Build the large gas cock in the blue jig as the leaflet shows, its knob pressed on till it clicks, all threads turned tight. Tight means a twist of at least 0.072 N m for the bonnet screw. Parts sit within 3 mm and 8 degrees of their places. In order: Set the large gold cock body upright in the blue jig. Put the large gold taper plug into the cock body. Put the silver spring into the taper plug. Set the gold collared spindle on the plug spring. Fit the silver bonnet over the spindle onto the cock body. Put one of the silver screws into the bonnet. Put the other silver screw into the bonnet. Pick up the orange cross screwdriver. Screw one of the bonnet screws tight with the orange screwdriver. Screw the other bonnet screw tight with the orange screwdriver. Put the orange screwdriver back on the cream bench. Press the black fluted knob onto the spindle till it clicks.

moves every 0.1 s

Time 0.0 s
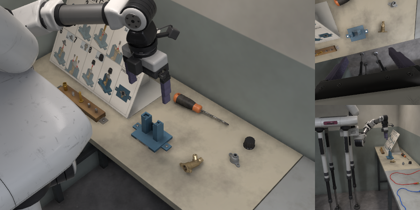C544 R491696464509600500572494430110e402665487

hold
B497502500
B489509500
B478518500
B467526500
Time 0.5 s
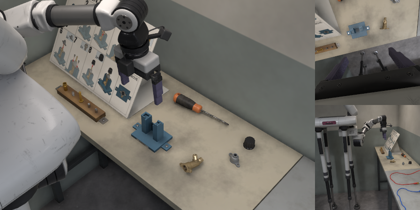C544 R483696463509600500572494430110e397665487

B459532500
B454537499
B452539499
B453538500
B457534500
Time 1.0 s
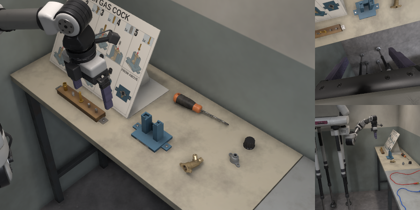C544 R452696459509600500572494430110e367665483

B464528500
B473521500
B483513500
hold
hold
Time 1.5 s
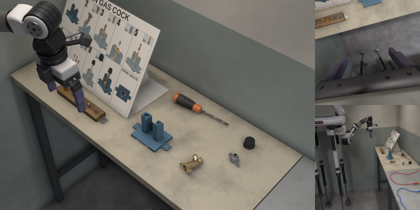C544 R440696457509600500571494430110e351665480

hold
hold
hold
hold
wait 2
R501501498499501500500
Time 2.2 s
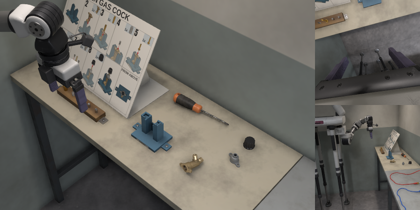C544 R440696457509600500571494430110e352665480

R504502493496502499500e501501501
R508503487493503497500e502503502
R511504481490504496500e503504503
R515504474486506495500e505505504
R518503468482506494500e505506505
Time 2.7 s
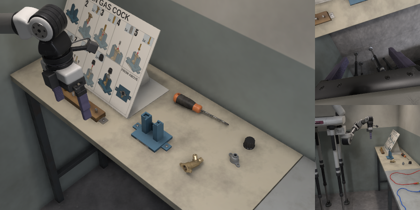C544 R445698449514598485566480428110e353666482

R520500463478506492500e506509506
R522496458475506491500e507510507
R525490455473506490500e509511508
R528484454470504489500e510512508
R530477455467501488500e510513508
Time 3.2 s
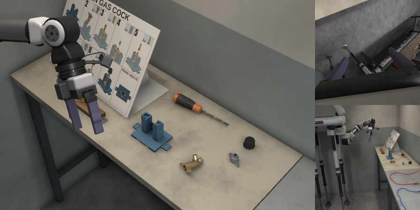C544 R457694427524578443552440440110e358671485

R533470460465497488500e511514508
R536464467464493489500e513517509
R541461477463490491500e514518509
R545461489463486493500e515517508
R550464502464481497500e514518508
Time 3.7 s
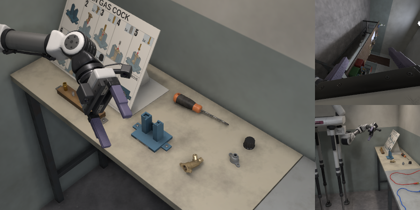C544 R477676412544525414543410496110e365678489

R554468514465477502500e516516507
R556475525466475507500e517514506
R557484534467473512500e517512505
R555495541468473516500e517511504
R551507544470473520500
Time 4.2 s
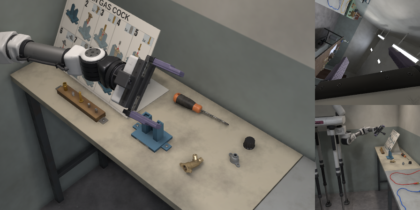C544 R505665425578488439540435564110e375684492

R546520545472474523500
R539531543472474526500e518507502
R532540541472475528500e517506502
R523546537473477530500e516503501
R514548531474478530500
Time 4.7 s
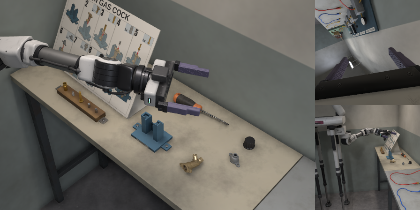C544 R524682447598511481520492598110e383687493

R506549525475479530500e515495499
R498547519477480529500e513494499
R491545512480482527500e514495498
R486542508483483526500e513495498
R484537504486485524500e512495498
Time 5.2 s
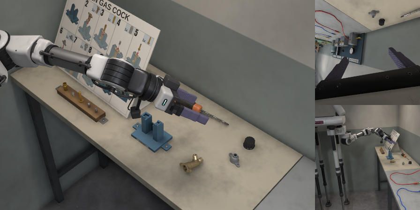C544 R522706456584554500479532592110e390685493

R482531500488488522500e510494498
R481526498490490519500e509496498
R482521498492491516500e506497499
R485516498494493513500e506498499
R488511497496495510500e505498499
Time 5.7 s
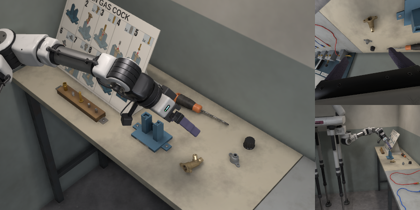C544 R513719455562578502452536580110e394684492

R491508497497497507500
R495504499498498504500
R499501500499499502500
hold
hold
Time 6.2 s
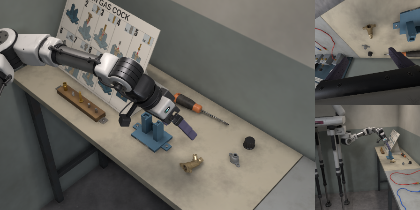C544 R511721455557582502447535577110e396683492

hold
R497511501500500500460
R496523501500500500460
R501533501500500500460
R507536500e507515501
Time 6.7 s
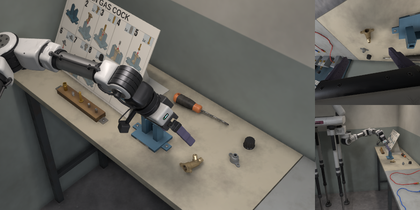C544 R510729455557582502447535577110e395688492

R510531500501500500500
R509521501
R505511500
R502505500
R501502500500500500460
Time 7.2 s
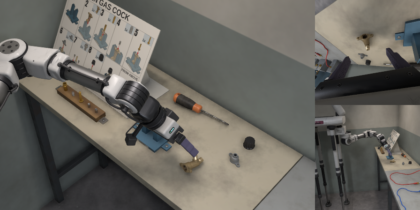C544 R514740455557582503447534577090e398692492

R500500500500500500460
R500500500500500500464
hold
hold
hold
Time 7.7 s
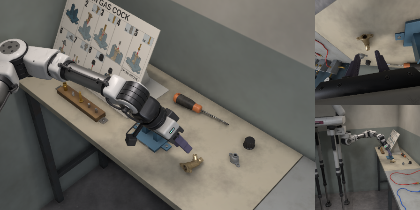C544 R514740455556582503447534577040e398692492

hold
R506509501
R513519501
R517524501500501500500e515512498
R516523500e513510498
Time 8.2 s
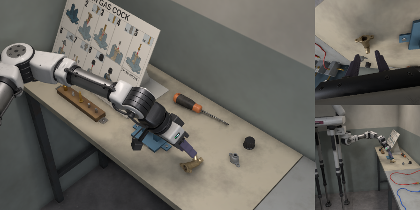C544 R518746456556583502447534578040e402696492

R513519500
R509514500
R505507501
hold
hold
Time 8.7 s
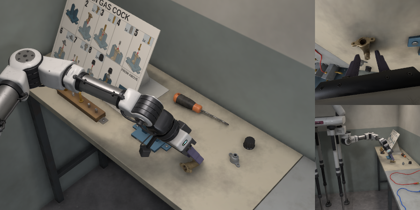C544 R522752456557582502447534578040e406699491

R500500499500500500460
hold
hold
hold
hold
hold
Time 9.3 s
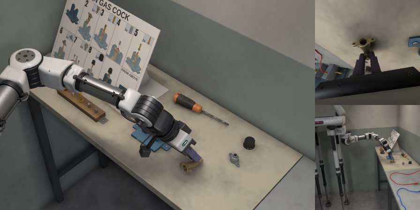C544 R522752456557582502447534578015e406699491

hold
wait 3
R500497500
R500492501
R500482501502502500500
R499474501506506500500e499479499
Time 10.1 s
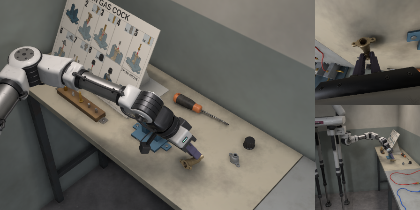C544 R522747456556582503449533580015e406698491

R497469502517517500500
R495468503527526501500
R493469504533531502500e495461495
R493471504534533503500e495460493
R492473504534533505500
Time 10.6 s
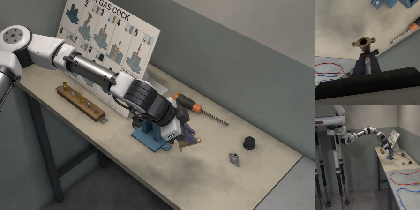C544 R519732458558580516495484599015e405679489

R491474504535532506500e494478495
R490474505535531508500e495493499
R489474505535531509500e494494499
R488475505535531511500e494493499
R486476505536530512500e494497500
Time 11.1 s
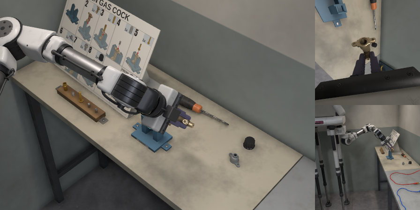C544 R513718460559574532550435557015e401672487

R482480506535529514500e491500502
R479485507535529516500e487498502
R477494508535528517500e487500502
R477504508536527518500e488503503
R479513508535526520500e490502503
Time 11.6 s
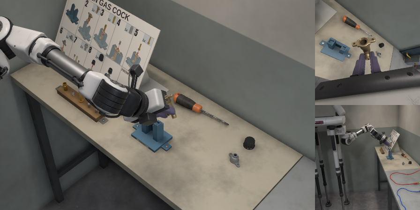C544 R502715464558566548580444480015e395672489

R482518509534526521500e493504502
R483522510534525522500e494504502
R484524511532522522500e497505502
R486521513523515517500e494500501
R488517513514509510500
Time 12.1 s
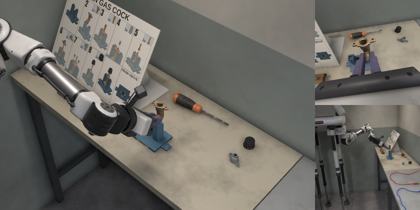C544 R495725469555559559576493435015e392674490

R492510509507505505500
R496505504
hold
hold
hold
R496501507
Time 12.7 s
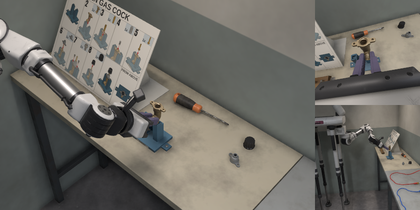C544 R492728472555558560573501432015e390673490

R491503514501500499500
R489506516
R491507514
R494507509
R496508505
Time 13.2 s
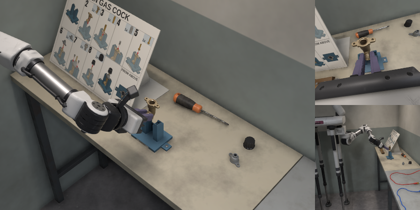C544 R489731478556557561573501432015e382675490

R498510502
R500512500
R500516499
R500518500
R500519500
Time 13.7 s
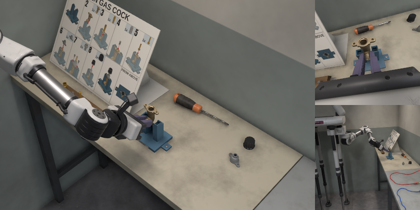C544 R488738479556557561573501432015e383680492

R500519500
R500519499
R499518500
R499515500
R500510500
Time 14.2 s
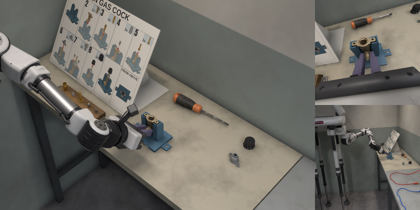C544 R488748479556557561573501432015e385686493

R500505499
hold
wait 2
R500501500
R500500500499500500512
hold
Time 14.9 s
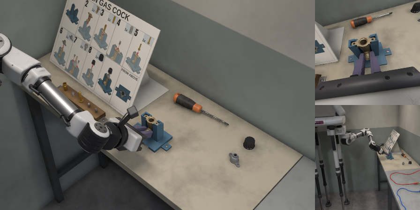C544 R488749479556556561573501432015e385687493

hold
hold
hold
hold
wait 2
R496494495
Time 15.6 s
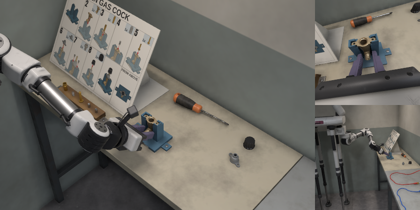C544 R488749479556557560573500432027e385687493

R490487491500500500497
R481479492500498501500
R472473498498495501500
R463470511496491501500
R456470524495487502500
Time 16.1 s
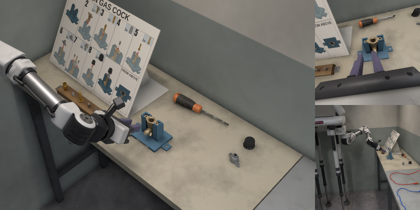C544 R479739477553558562576499435024e374679491

R452473533494484502500
R450477535494483502500
R449482537495483502500
R449486538495482502500e454489478
R448491539496482502500
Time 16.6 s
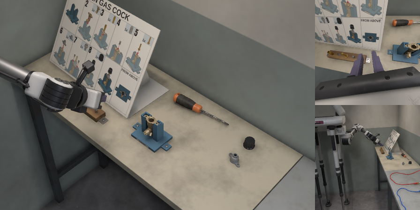C544 R450727496530567568593497463024e347672481

R448496540497482502500
R448503540497483502500
R450509539497483502500
R455517538498484502500
R463523536499487501500e487509493
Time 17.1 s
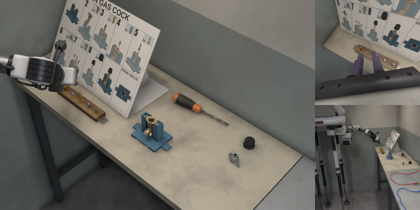C544 R424729516506571570600498493024e331675472

R477526529500491501500
R490523519
R499515510
R500506504500499500500
hold
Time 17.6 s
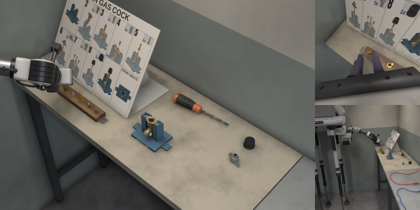C544 R417739526500572570600499501024e330679473

R501500500
hold
hold
R501506506
R502512513
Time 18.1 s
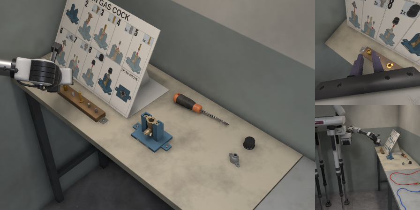C544 R418739526499572570600499502024e330680474

R502515515
R501513513
R500510510
R500508507
R500504504
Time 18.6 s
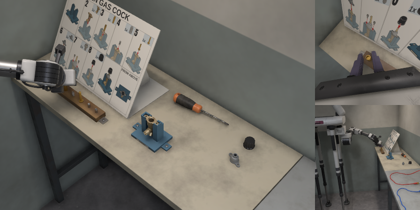C544 R418746533499572570600499502024e332684476

hold
R500500500
R500500500500500500494
hold
hold
hold
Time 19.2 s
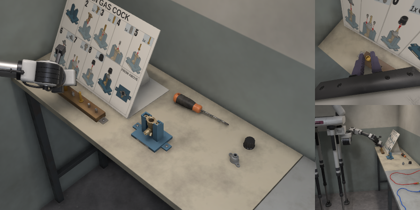C544 R418746533499572570600499502018e332684476

R500500500500500500494
hold
R500500500500500500496
hold
R500500500500500500496
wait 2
R500491500
R501480499500501500500
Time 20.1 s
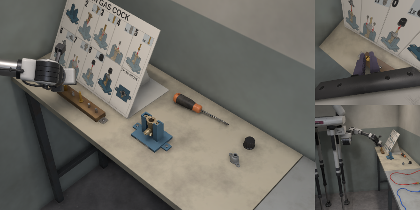C544 R418744533499572570600499502013e332684476

R507470495500503500500
R516465489499507501500
R529464482498512501500
R538466475498516500500
R544469471498518500500e514483503
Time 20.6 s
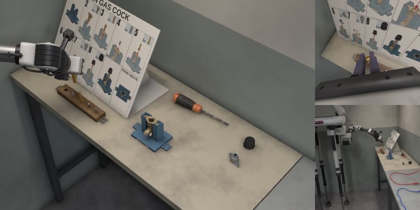C544 R429728526510573567599500486013e334675475

R545472470498519501500e517484505
R548477468499520500500e520492509
R549481467499520499500e522512517
R550485466500520499500e525515519
R550489466501519499500e529508517
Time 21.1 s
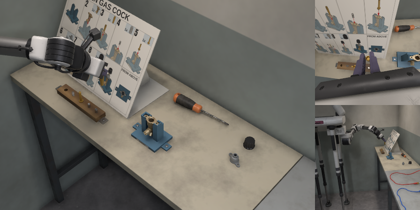C544 R454716509532575558588500452013e345674481

R551495465502519499500e532500514
R550500465502519499500e534502513
R548508467502517499500e535505513
R543513469501514498500e534508512
R532516477501509498500e528507509
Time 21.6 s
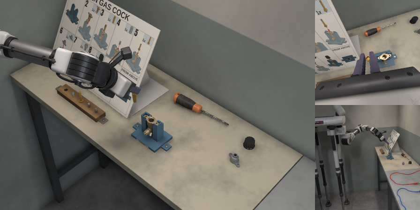C544 R482718490551572547568500426013e363676488

R520516485
R510511492
R504505497500501500500
R501501500
hold
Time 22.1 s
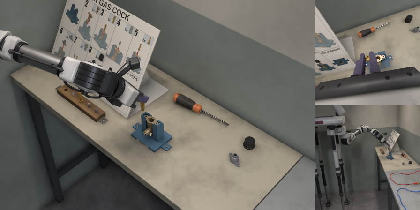C544 R486722487553571546566500425013e369677490

hold
R506501496
R512502492
R514504490500500501500
R512506491
